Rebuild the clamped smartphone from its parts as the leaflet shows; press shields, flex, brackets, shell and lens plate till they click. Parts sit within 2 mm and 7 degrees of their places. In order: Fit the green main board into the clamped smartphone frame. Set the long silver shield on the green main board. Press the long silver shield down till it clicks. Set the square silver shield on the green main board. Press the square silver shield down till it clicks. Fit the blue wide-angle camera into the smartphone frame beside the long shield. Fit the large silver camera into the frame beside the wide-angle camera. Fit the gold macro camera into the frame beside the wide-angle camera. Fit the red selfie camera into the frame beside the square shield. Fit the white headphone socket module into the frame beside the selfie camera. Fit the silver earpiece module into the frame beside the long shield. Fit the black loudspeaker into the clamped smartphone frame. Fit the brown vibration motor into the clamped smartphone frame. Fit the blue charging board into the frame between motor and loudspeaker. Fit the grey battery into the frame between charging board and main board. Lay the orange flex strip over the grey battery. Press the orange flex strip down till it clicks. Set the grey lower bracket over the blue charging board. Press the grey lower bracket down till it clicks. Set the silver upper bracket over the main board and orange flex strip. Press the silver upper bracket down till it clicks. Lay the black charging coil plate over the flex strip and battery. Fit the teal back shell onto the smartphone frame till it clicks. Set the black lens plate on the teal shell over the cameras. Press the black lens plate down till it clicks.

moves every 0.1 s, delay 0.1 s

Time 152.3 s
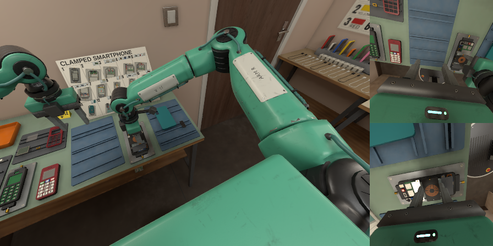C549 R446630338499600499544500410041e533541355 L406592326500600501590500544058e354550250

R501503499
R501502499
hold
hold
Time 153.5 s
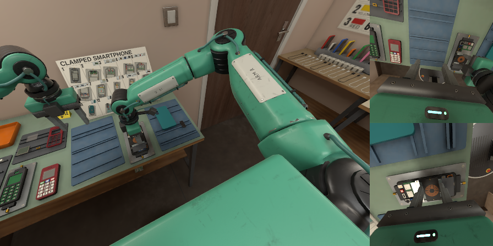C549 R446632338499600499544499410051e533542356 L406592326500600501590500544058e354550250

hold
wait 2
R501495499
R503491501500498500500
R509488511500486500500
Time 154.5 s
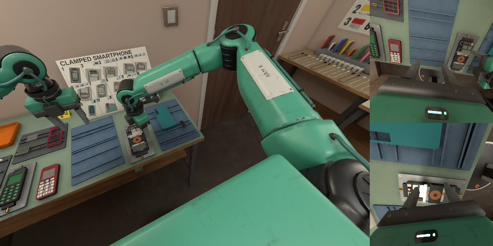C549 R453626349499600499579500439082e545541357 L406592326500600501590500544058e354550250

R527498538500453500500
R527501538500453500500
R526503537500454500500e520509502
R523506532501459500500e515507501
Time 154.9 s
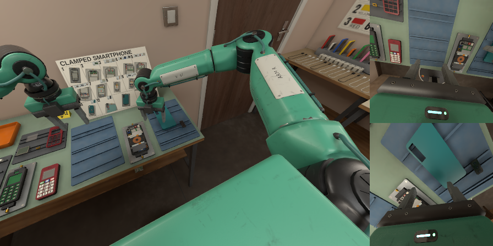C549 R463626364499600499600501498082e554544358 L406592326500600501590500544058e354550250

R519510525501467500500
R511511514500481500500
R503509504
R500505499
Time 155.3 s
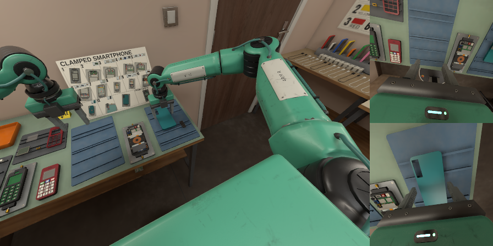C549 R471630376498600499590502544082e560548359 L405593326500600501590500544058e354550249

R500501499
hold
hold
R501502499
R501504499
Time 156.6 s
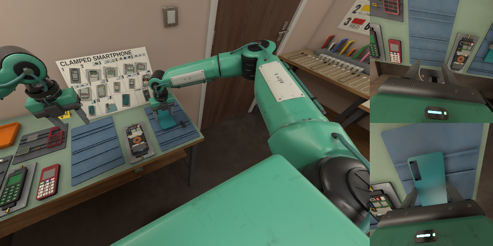C549 R471634376498600499589502545075e560550359 L406593326500600501590500544058e354550250

hold
R500499500501500500494
hold
R501499499500500500500
hold
R500498499
R500490499
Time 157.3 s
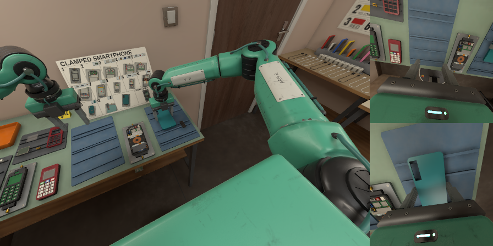C549 R471634376499600499589502545075e560550359 L406593326500600501590500544058e354550249

R499481497
R489481485
R478487471
R469492460e471492499
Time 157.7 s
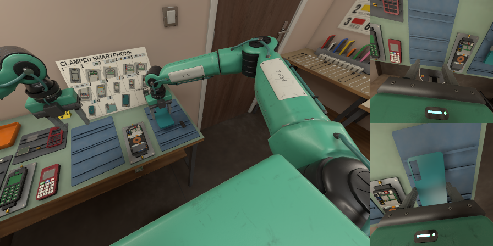C549 R467628371498600499589502545075e559547359 L405593326500600501590500544058e354550249

R464494455
R462496452
R464499453
R468503457500501501500
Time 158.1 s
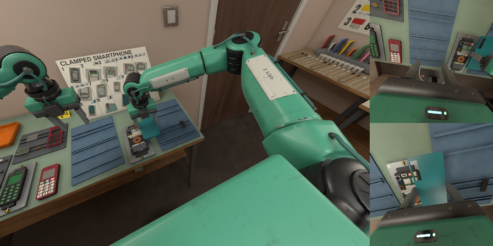C549 R452626352499600499589501545075e545544358 L406592326500600501590500544058e354550250

R474506466
R485507480
R495507493
R501504500
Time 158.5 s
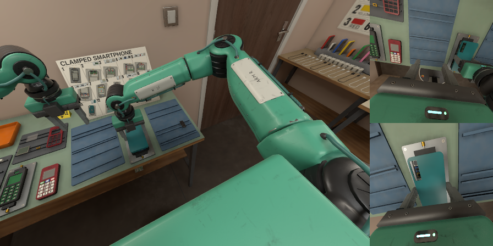C549 R443629339499600499590502544075e532546356 L406592327500600501590500544058e354550250

hold
hold
hold
R501502499500500500490
R501505499
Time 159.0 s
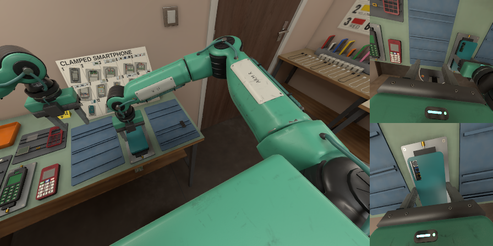C549 R443630340498600499590502544075e532547356 L406592326500600501590500544058e354550250

R501506500
R501504500
R501502500
R501502499
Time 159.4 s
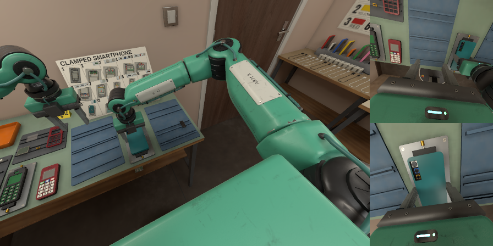C549 R443632340498600499590502544075e532548356 L406592326500600501590500544058e354550250

R501503499e496499499
R502505499e496500499
R502509500e498506500
R502511500
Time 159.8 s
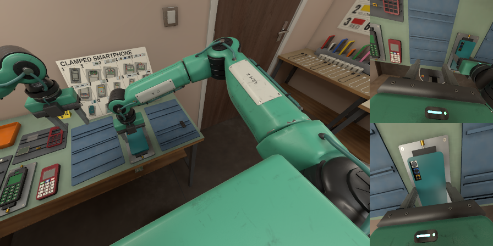C549 R443633340498600499590502544075e531547356 L406592327500600501590500544058e354550250

R502512500
R501510500
R501506500
R501502500
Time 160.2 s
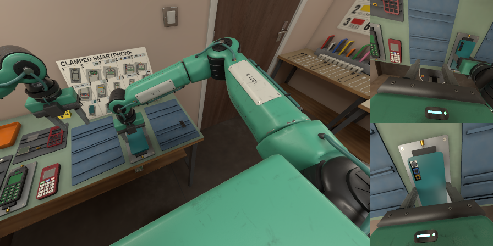C549 R442633340498600499590502544075e531548357 L405592327500600501590500544058e354550251

R501501500
hold
hold
hold
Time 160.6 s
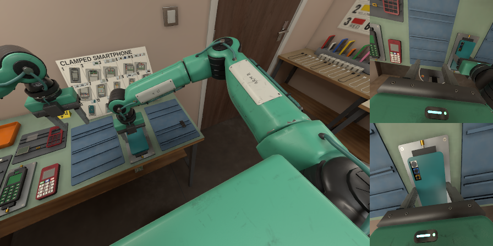C549 R443633340498600499590502544075e531547356 L405592327500600501590500544058e354550250

R501499500
hold
hold
hold
R501499499
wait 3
R501499499500500500510
R501499499500500500503
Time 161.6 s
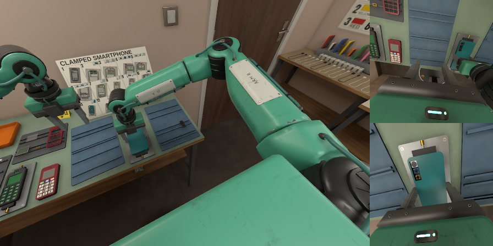C549 R443633340498600499590502544076e531547356 L406592326500600501590500544058e354550250

hold
R501495500
R501490500
R512486504
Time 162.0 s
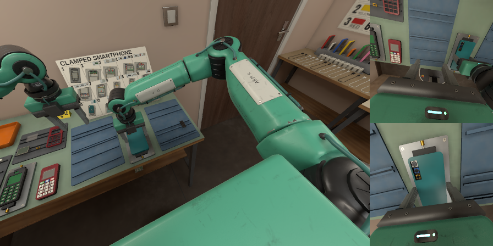C549 R443631340498600499590502544078e532547356 L406592326500600501590500544058e354550250

R528485511500500500460
R542488518500500500460
R551491522500500500468
R556495523e554496502
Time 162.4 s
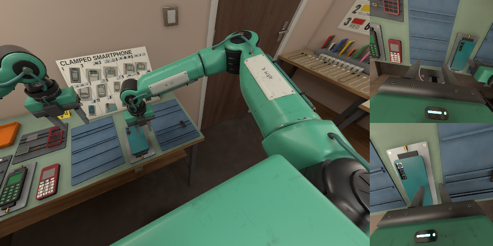C549 R459626347498600499590502544032e550543358 L406592326500600501590499544058e354550250

R556498523e554498499
R555501523e552500496
R556504524500499499500
R552507522
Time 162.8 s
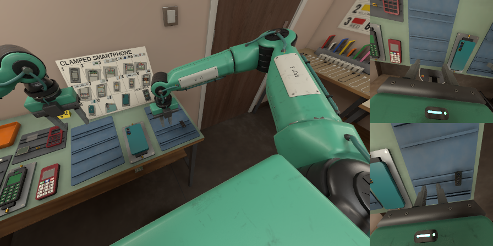C549 R480626357498600500590502544025e568542357 L406592326500600501590500544058e354550250

R545511518
R530513512
R512511505
R501507500
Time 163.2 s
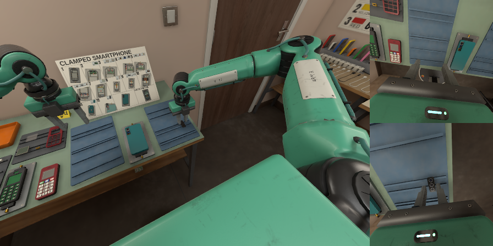C549 R496631364498600500589502545025e585545354 L405592327500600501590500544058e354550250

hold
R500500499
hold
hold
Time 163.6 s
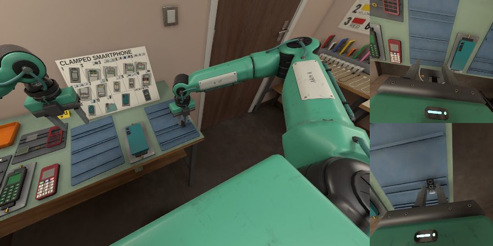C549 R496632364499600500589501545025e585546354 L405592327500600501590500544058e354550250

R500501499
R500503498500501500500
R500504498
R500504499
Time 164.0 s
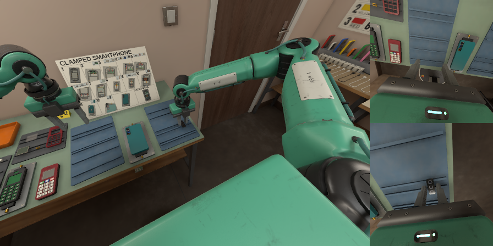C549 R496633364499600500590501544025e585547354 L405592327500600501590500544058e354550250

R500503499
hold
hold
R501499499500500500488
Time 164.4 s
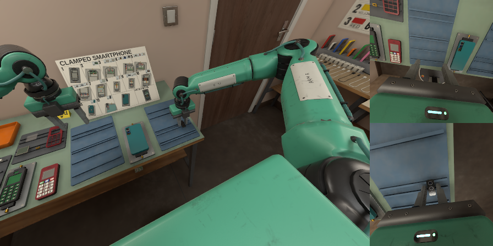C549 R496635364499600500590501544025e585548354 L405592327500600501590500544058e354550250

hold
hold
hold
R500499499500500500494
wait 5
R499499499
hold
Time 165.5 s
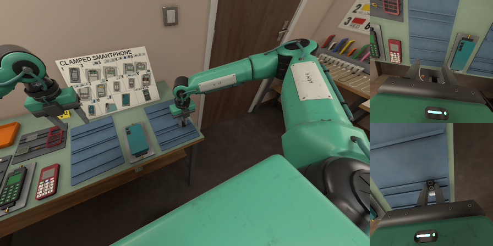C549 R496635364499600499590501544018e585548354 L405592327500600501590500544058e354550250

hold
R501498499
R501490499
R497482498e496490500
R483482495
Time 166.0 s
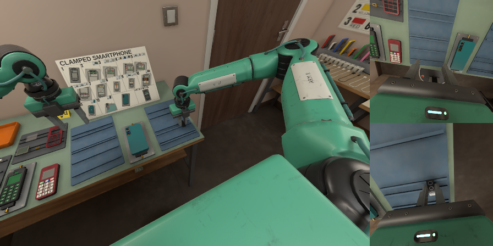C549 R496633364499600499590501544018e585547354 L405592326500600501590500544058e354550250

R468487491
R455491489
R448493488
R446495487e446497506
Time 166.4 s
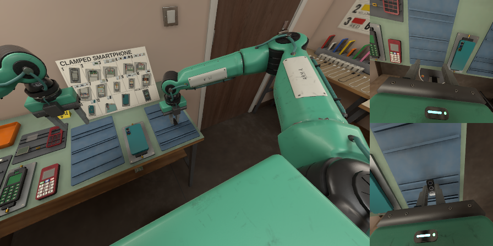C549 R483627361499600499590501544018e573544357 L405592327500600501590500544058e354550250

R446496486
R447497486
R446499487
R446500487
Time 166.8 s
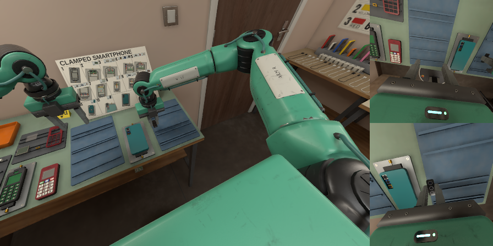C549 R459626355499600499590501544018e550543358 L406592326500600501590500544058e354550250

R448502487e448505491
R454504488e453507490
R463505491
R480507495
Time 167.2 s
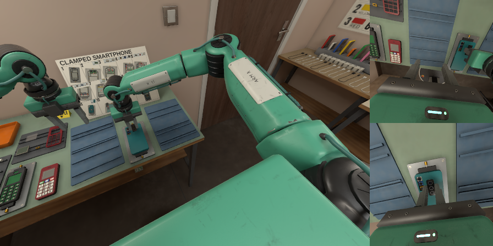C549 R437627349499600499590501544018e528546355 L406592326500600501590500544058e354550250

R495508498
R502504500
R502501500
hold
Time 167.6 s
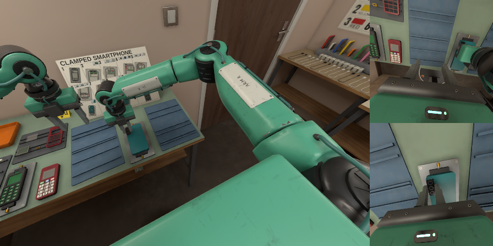C549 R431630348499600499590502544018e522549353 L406592326500600501590500544058e354550250

hold
hold
hold
R502499500
hold
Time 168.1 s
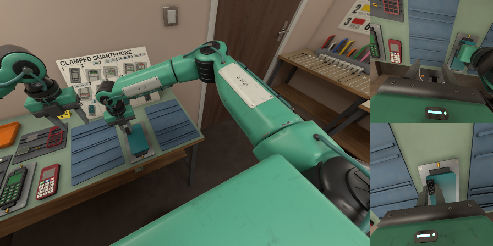C549 R431630348499600499590502544018e522549353 L406592326500600501590500544058e354550250

R502499500
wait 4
R502499499
R502500499
R501501500
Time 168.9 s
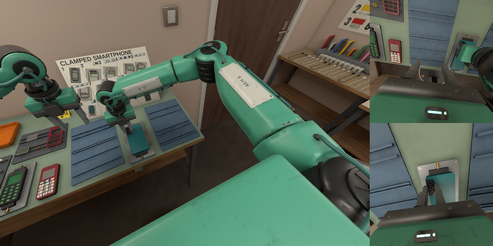C549 R431631348499600499590502544018e523549353 L406592326500600501590500544058e354550250

R501502500
R501501499
hold
hold
R501501499500500500510
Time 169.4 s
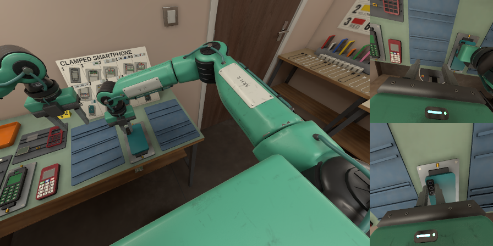C549 R431631348499600499590502544018e522549353 L406592326500600501590500544058e354550250

R501501499500500500503
R501498499
R501493499
R501490500
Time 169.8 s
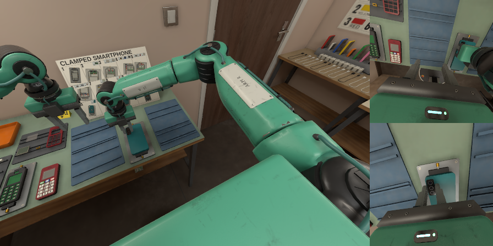C549 R431631348499600499590501544021e522549353 L406592326500600501590500544058e354550250

hold
hold
R501499499500500500479
hold
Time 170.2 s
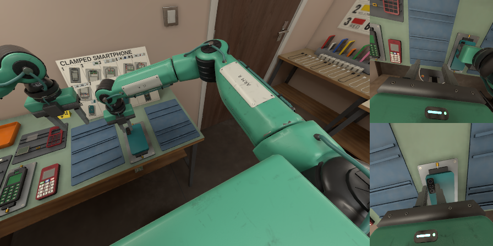C549 R431629348499600499590502544021e523548353 L406592326500600501590500544058e354550250

hold
hold
hold
R502502500
R502504500
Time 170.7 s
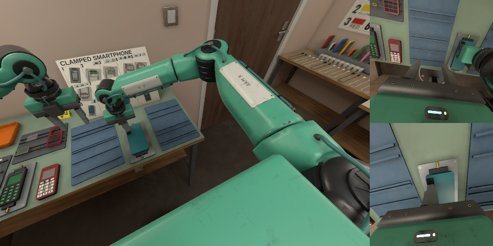C549 R431629348499600499590501544000e523548353 L406592326500600501590500544058e354550250

R501506500
R501506499
R501507499
R501509499
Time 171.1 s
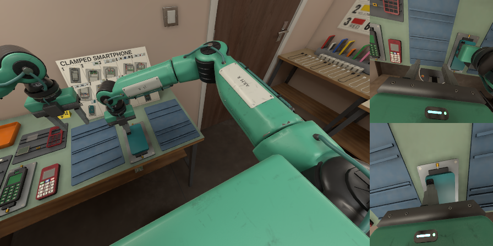C549 R431630348499600499590502544000e522549354 L406592327500600501590500544058e354550250

hold
R501507499
R501503499
R501499499
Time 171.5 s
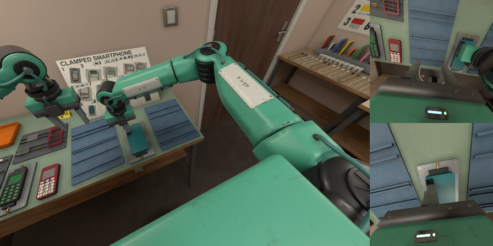C549 R431631349499600499590502544000e522549354 L405592327500600501590500544058e354550250

R501498499
hold
R502498499
hold
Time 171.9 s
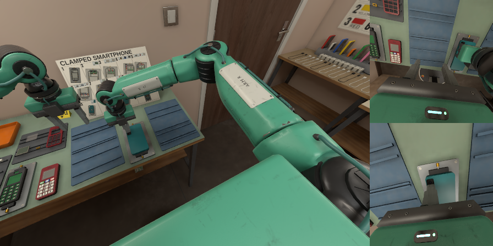C549 R431630348499600499590501544000e523549353 L406592326500600501590500544058e354550250

R501497500
R501490500
R503482500
R516477502
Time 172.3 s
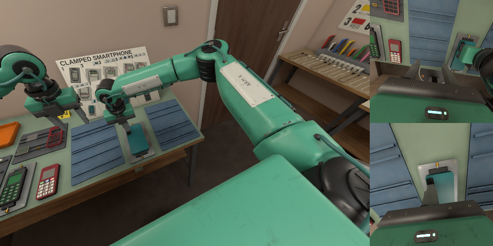C549 R432628348499600499590501544000e523548353 L406592326500600501590500544058e354550250

R531475505500500501540
R543471508500500501540e542482508
R550467510500500500540e548477505
R551466510500500499540
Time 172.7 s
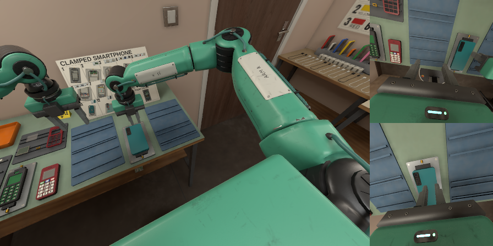C549 R446616351498600500590502544030e536541356 L406592326500600501590499544058e354550249

R551466510499500499530
R551466510
R551466510
R546470508
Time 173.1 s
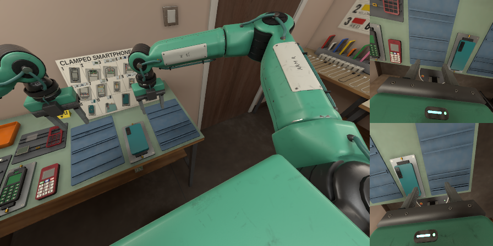C549 R468601356498600499590502544070e559533356 L406592326500600501590500544058e354550250

R536476506e533491493
R521486504
hold
hold
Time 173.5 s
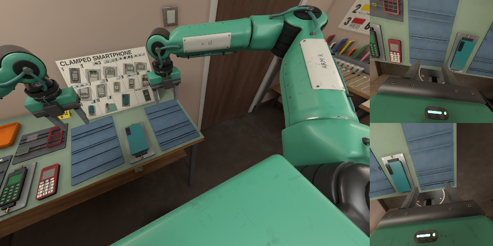C549 R480593359498600499590502544070e574529353 L405592327500600501590500544058e354550250

hold
hold
hold
hold
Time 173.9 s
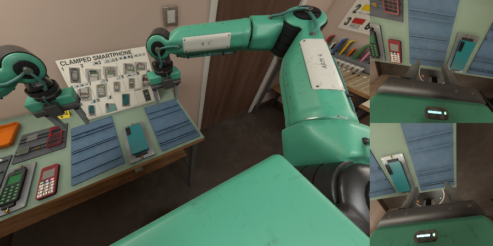C549 R480593359499600499590501544070e575529353 L406592327500600501590500544058e354550250

R500499498
hold
hold
hold
hold
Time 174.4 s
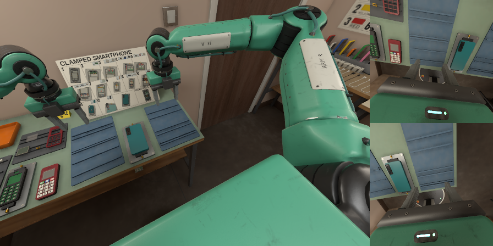C549 R480593359499600499590501544070e574529353 L405592327500600501590500544058e354550250

hold
hold
hold
hold
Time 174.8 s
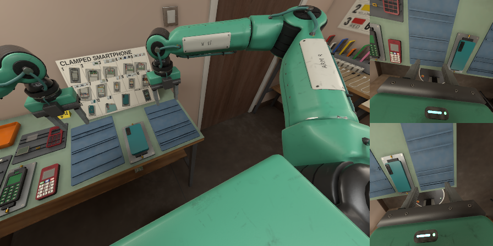C549 R480593359499600499590501544070e574529353 L405592327500600501590500544058e354550250

hold
hold
hold
hold
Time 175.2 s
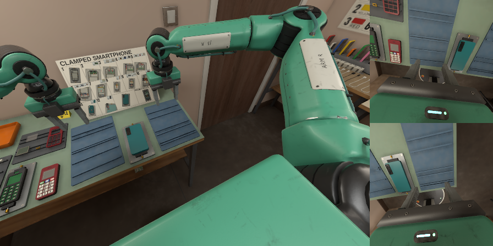C549 R480593359499600499590501544070e574529353 L405592327500600501590500544058e354550250

done
